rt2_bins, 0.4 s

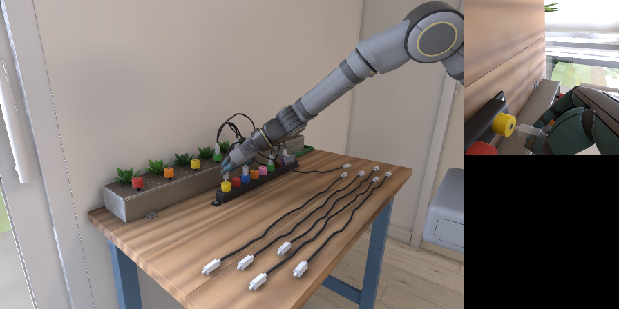R 616 269 87, 71 -7 -70, 9 100 0, 3, tips 12 28 104, 13 50 105, 6 38 52. Base. Camera 128 773 354, 65 -70 -30, -73 -68 -1

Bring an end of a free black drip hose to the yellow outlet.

0 128 127 124 128 128 128 255 128 128 128 128 128 128 128 128 128 128 128 128
